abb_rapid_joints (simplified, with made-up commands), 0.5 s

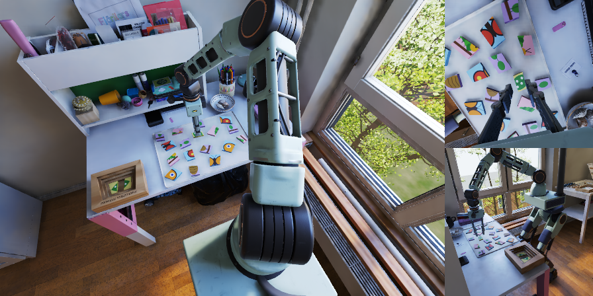R joints 27 56 39 93 -45 48 -51, 566 -1 57, -1 0 -100, 99 -14 -1, 35. Torso joints 284. Base. Head -22 55. Camera -13 108 728, 53 -21 -82, -37 -93 0
MoveAbsJ [26.7,56.2,38.6,92.7,-44.5,47.8,-51.1], v10, fine, tool0;
g_MoveTo 35.1;
Set_torso [284.0];
Set_base [0.0,0.0,0.0];
Set_head [-22.0,55.0];

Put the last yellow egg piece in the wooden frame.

MoveAbsJ [26.4,56.5,38.6,92.1,-44.5,47.9,-51.3], v10, fine, tool0;
Set_base [-0.1,0.3,0.0];
